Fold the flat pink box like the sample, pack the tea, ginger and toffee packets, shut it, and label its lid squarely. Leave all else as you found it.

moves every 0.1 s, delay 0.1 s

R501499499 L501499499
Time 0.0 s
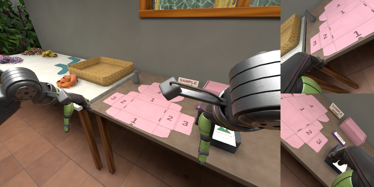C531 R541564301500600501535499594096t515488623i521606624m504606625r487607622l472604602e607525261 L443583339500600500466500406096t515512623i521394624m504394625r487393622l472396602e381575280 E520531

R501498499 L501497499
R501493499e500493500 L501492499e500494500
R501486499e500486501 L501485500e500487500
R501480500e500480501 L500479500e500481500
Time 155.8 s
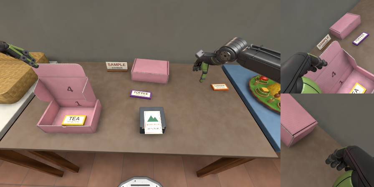C549 R579604375500600500496500600073t515503624i521591626m504591626r487592622l472592608e621552284 L407561321516598493457500409096t515512623i521396625m504393625r487393622l472397603e372549241 E500549

B519440500
B518444500
B516449501
B514454501
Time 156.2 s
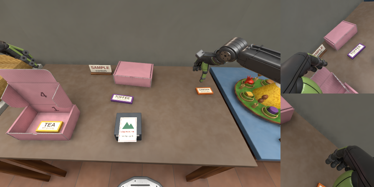C549 R579605375500600500496500600073t515503624i521591626m504591626r487592622l472592608e620552284 L407561321516598493457500409096t515512623i521396625m504393625r487393622l472397603e370549241 E500549

B513460500
B511466500
B508474500
B505481500
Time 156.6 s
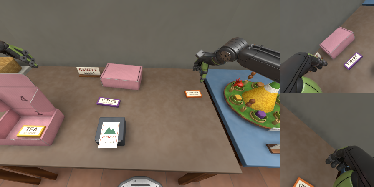C549 R579605375500600500496500600073t515503624i521591626m504591626r487592622l472592608e618552283 L407560321516598493457500409096t515512623i521396625m504393625r487393622l472397603e368549240 E500549

B503489500
hold
hold
hold
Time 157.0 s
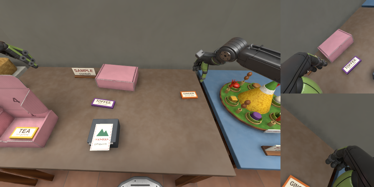C549 R578604375500600500496500600073t515503624i521591626m504591626r487592622l472592608e617552283 L407560321516598493457500409096t515512623i521396625m504393625r487393622l472397603e367549240 E500549

hold
hold
hold
hold
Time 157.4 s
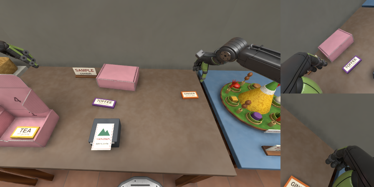C549 R579604375500600500496500600073t515503624i521591626m504591626r487592622l472592608e618552283 L407561321516598493457500409096t515512623i521396625m504393625r487393622l472397603e368549240 E500549

hold
hold
hold
hold
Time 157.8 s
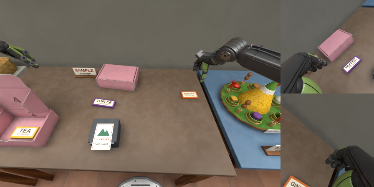C549 R579604375500600500496500600073t515503624i521591626m504591626r487592622l472592608e618552283 L407561321516598493457500409096t515512623i521396625m504393625r487393622l472397603e368549240 E500549

hold
R500516498
R499533497
R499540497500501500500
R499538497
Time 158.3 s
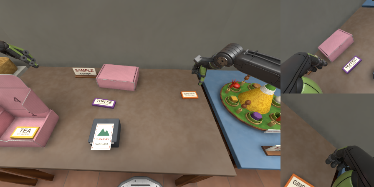C549 R579614375500600500496500600073t515503624i521591626m504591626r487592622l472592608e617557284 L407561321516598493457500409096t515512623i521396625m504393625r487393622l472397603e368549240 E500549

R498538497
R498538497e494513505
R499538497500501500500
R499536497
